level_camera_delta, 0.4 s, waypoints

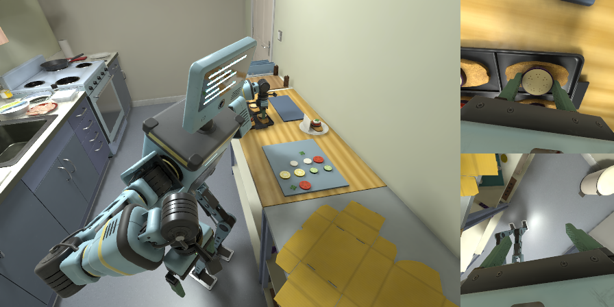R -115 567 264, 0 100 0, -52 0 -86, 110. L 178 783 1388, 0 100 0, 9 0 -100, 60. Base. Camera 823, -3 62 78, 100 6 0

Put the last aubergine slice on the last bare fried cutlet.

R500500501 L502510500500501500499 B500500500
